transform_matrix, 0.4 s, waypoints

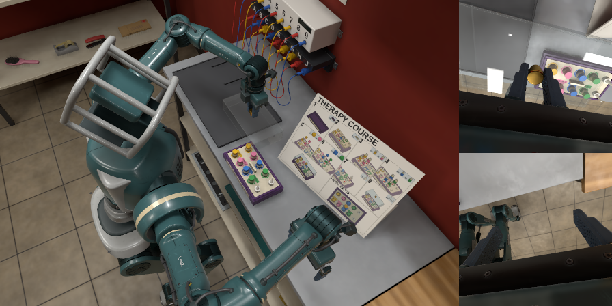R 321 -452 1048, 0 0 -100, 0 -100 0, 110. L 470 92 973, 0 0 -100, 2 -100 0, 23. Base. Camera 20 -622 1937, 25 50 -83, 89 -45 0
right matrix: 1.000 0.000 0.000 0.321 0.000 -1.000 -0.001 -0.452 0.000 0.001 -1.000 1.048; gripper: 0.110
left matrix: 1.000 0.024 -0.001 0.470 0.024 -1.000 0.003 0.092 0.000 -0.003 -1.000 0.973; gripper: 0.023
base: 0.000 0.000 0.000

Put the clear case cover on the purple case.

right matrix: 1.000 0.000 0.000 0.321 0.000 -1.000 0.000 -0.452 0.000 0.000 -1.000 1.048
left matrix: 1.000 0.023 -0.002 0.400 0.023 -1.000 0.000 -0.054 -0.002 0.000 -1.000 0.962; gripper: 0.013
